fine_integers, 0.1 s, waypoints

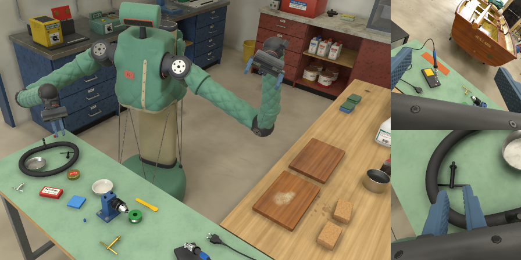R 659 -145 91, 45 52 -73, 75 -66 0, 20. L 589 733 535, 98 -2 -20, 4 -95 32, 110. Base. Camera 1714 840 1052, -79 -24 -57, -33 94 6
65887,-14484,9063,-24273,-11037,-9576,1960,58879,73315,53489,22507,3470,18264,11000,0,0,0

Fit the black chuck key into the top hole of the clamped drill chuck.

66733,-13206,7845,-24275,-11037,-9572,1960,58906,73321,53486,22503,3460,18279,11000,5,-10,-8
